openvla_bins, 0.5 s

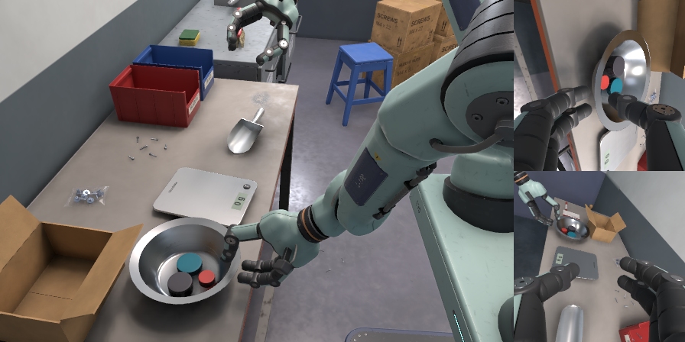R -21 -298 1027, -53 80 -28, -84 -53 8, 58, tips 0 -41 176, 15 39 178, -15 39 178. L -33 174 798, -67 46 58, -70 -65 -30, 25, tips 0 25 177, 15 -23 178, -15 -23 178. Camera 707, 0 -78 -62

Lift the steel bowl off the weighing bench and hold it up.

123 158 101 160 129 115 98 128 128 128 128 128 128 128 128 128 110 140 143 128 128 128 11 128 121 128 128 135 128 128 135 128
